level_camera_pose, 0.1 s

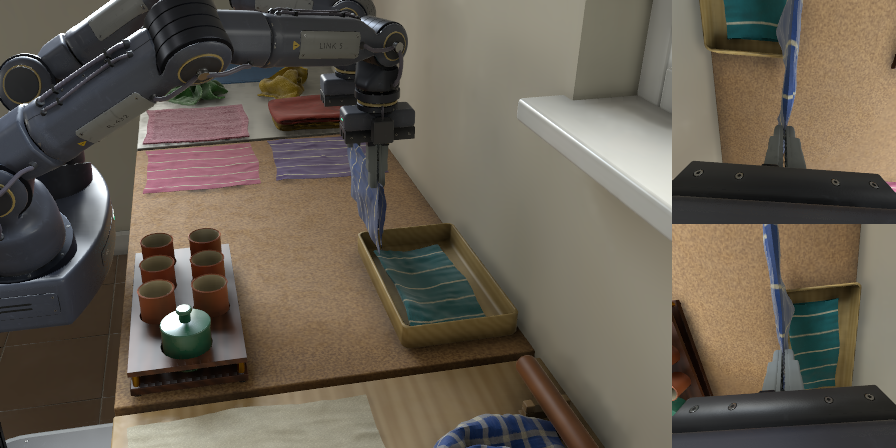R 58 498 1142, 0 100 0, 98 0 19, 2. L 24 498 1324, 0 100 0, -98 -1 -18, 2. Base. Camera 676, -1 45 89, 100 1 0
R515625535500600500598500519002 L506625581500600500402499482002 B500500500

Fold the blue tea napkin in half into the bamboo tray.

R515625535500600500598500519005 L506625581500600500402499482005 B499455500
